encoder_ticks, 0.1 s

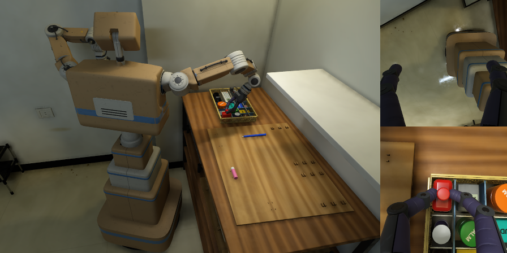R joints -46 120 6 71 -63 66 69, 276 -514 79, -18 54 -83, 95 32 0, 14, tips 0 -17 146, 0 14 147. L joints 127 44 -102 131 -83 26 -94, 306 270 165, 0 0 -100, 0 -100 0, 126, tips 0 75 146, 0 -74 147. Torso joints 416. Base. Camera -973 -532 882, 78 15 -60, 20 -98 1
1521,3416,2120,2853,1327,2798,2834,14,0,-17,146,0,14,147,3492,2550,890,3538,1100,2349,979,126,0,75,146,0,-74,147,416,0,0,2048

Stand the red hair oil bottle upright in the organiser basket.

1522,3416,2120,2854,1326,2797,2834,1,0,-18,146,0,15,147,3492,2551,890,3538,1100,2348,979,126,0,75,146,0,-74,147,416,0,0,2048
